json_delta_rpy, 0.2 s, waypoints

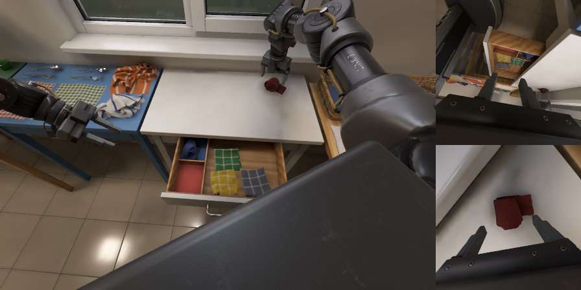R 650 -581 871, 10 -19 -98, -88 -47 0, 98. L 541 123 959, -34 -62 -71, 87 -49 0, 46. Base. Head -26 57. Camera 113 -31 1406, 49 -24 -84, -44 -90 0

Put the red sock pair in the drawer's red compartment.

{"right": {"position": {"x": 2.0, "y": -3.1, "z": -4.3}, "rotation": {"roll": -0.4, "pitch": 0.2, "yaw": 0.5}}, "left": {"position": {"x": 0.0, "y": 0.1, "z": -0.1}}}
